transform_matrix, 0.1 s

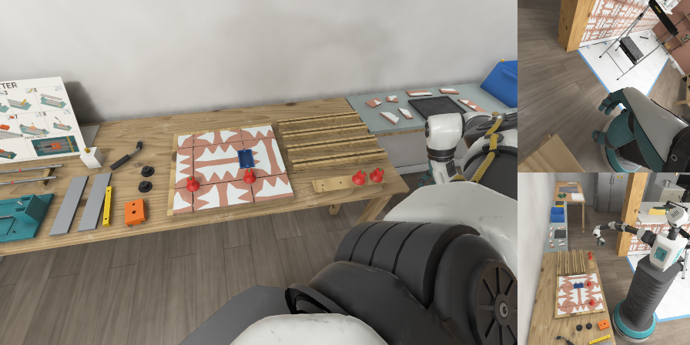R 39 -755 86, 14 -3 -99, -98 17 -15, 40, tips 15 19 125, 24 74 126, 6 74 125, -10 40 66, -21 39 60. Base. Head -40 50. Camera 49 -57 707, 49 -41 -77, -64 -77 0
matrix: -0.169 -0.975 0.144 0.039 -0.986 0.165 -0.033 -0.755 0.009 -0.148 -0.989 0.086; gripper: 0.040; thumb: 0.015 0.019 0.125; index: 0.024 0.074 0.126; middle: 0.006 0.074 0.125; ring: -0.010 0.040 0.066; little: -0.021 0.039 0.060
base: 0.000 0.000 0.000
head: -0.698 0.871

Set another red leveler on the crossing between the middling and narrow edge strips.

matrix: -0.152 -0.976 0.157 0.058 -0.988 0.149 -0.028 -0.748 0.004 -0.160 -0.987 0.086; index: 0.023 0.074 0.126; middle: 0.006 0.074 0.126
